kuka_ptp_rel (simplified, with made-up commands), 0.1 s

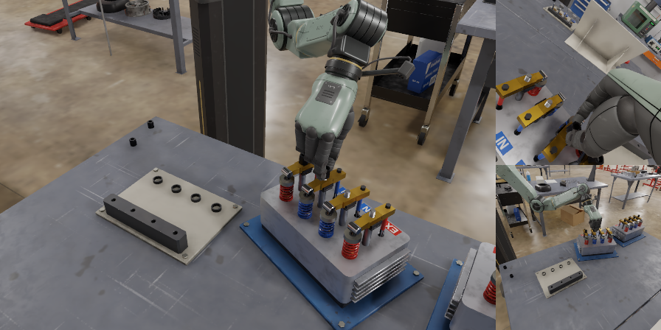R joints 14 33 84 -29 -90 45, 713 -246 201, 2 -2 -100, 42 -91 3, 3, tips 20 41 149, 21 72 149, 9 54 76, -13 52 67. Torso joints 758. Base. Camera 1205 -687 703, -69 39 -61, 50 87 -1

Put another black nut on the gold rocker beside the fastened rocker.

PTP_REL {A1 -0.55, A2 1.26, A3 -2.28, A4 -1.72, A5 -1.72, A6 4.08}
GRIP(0.0)
